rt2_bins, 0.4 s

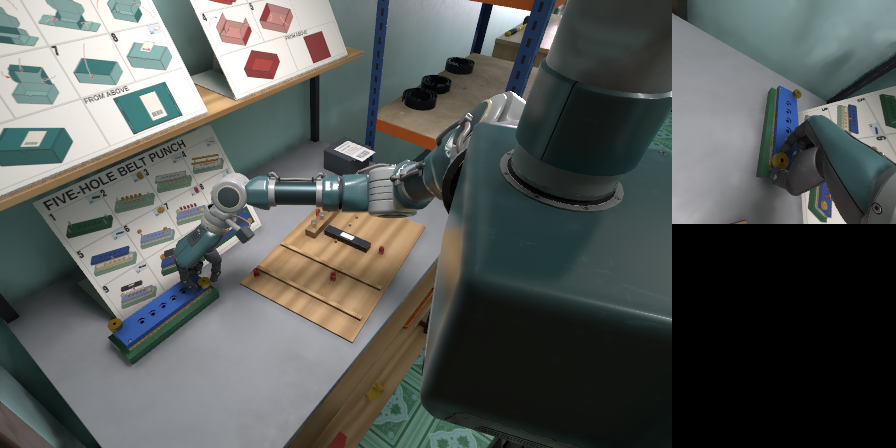R 569 -197 66, 0 0 -100, 65 76 0, 16, tips 15 25 124, 15 67 125, 7 43 74, -10 40 66, -21 39 60. Base. Camera 141 265 736, 20 -73 -66, -96 -29 3

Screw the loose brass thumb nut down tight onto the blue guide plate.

0 128 128 128 128 128 128 228 128 130 128 129 123 128 128 128 128 128 128 128 128 128 128 128 128 128
